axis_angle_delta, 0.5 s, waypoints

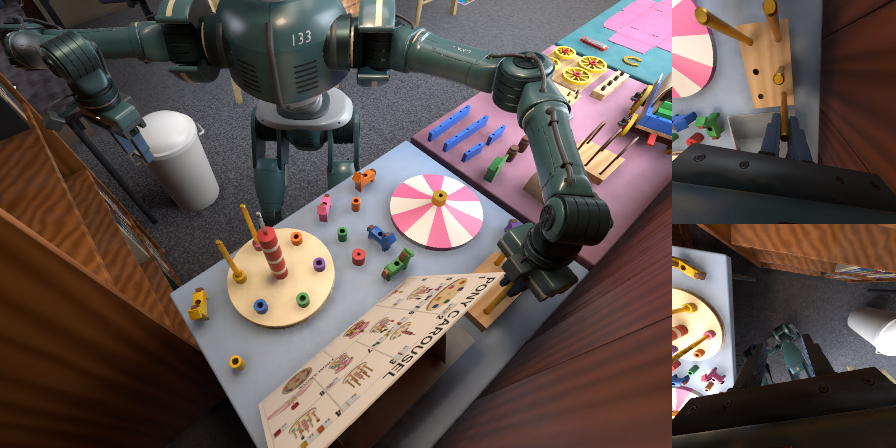R 321 -277 248, 0 0 -100, -42 -91 0, 49. L 538 476 166, 0 0 -100, 91 42 0, 11. Base. Camera 813 203 750, -55 -7 -83, -8 100 -3

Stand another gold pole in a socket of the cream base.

right position: 0.0 0.0 0.0
left position: -3.0 -3.7 6.3; rotation: -0.03 -0.11 0.99 0.7; gripper: 0.0
base: 0.0 0.0 0.0
